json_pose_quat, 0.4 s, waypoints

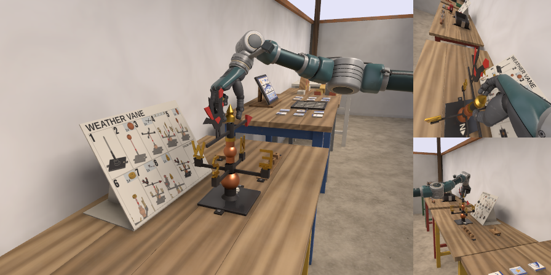R 721 -9 259, -14 14 -98, 72 70 0, 37, tips 15 20 124, 24 73 125, 6 73 125, -10 40 66, -21 40 59. Base. Camera 572 777 429, 26 -92 -28, -96 -26 -2
{"arm": {"position": [0.721, -0.009, 0.259], "rotation": [0.092, -0.388, -0.917, -0.038], "gripper": 0.037, "thumb": [0.015, 0.020, 0.124], "index": [0.024, 0.073, 0.125], "middle": [0.006, 0.073, 0.125], "ring": [-0.010, 0.040, 0.066], "little": [-0.021, 0.040, 0.059]}, "base": [0.000, 0.000, 0.000]}

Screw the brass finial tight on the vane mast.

{"arm": {"rotation": [0.092, -0.404, -0.909, -0.039], "gripper": 0.033, "thumb": [0.015, 0.025, 0.124], "index": [0.024, 0.068, 0.125], "middle": [0.006, 0.068, 0.125], "little": [-0.021, 0.039, 0.060]}, "base": [0.001, -0.001, 0.000]}
